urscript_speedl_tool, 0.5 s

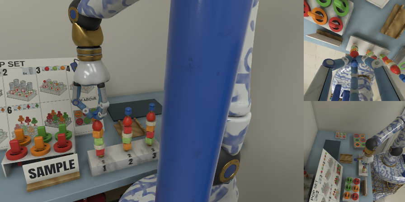R -141 261 503, 5 100 -3, 96 -4 28, 13, tips 0 -14 146, 12 7 146, -13 8 146. Base. Camera 438, 2 40 92, 100 -5 0

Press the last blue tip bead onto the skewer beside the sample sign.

speedl(in_tool([0.001, 0.000, -0.017, 0.00, 0.00, 0.00]), a=5)
rq_move(255)
set_thumb([0.000, 0.000, 0.000])
set_index([0.000, 0.000, 0.000])
set_middle([0.000, 0.000, 0.000])
set_base([0.000, 0.000, 0.000])
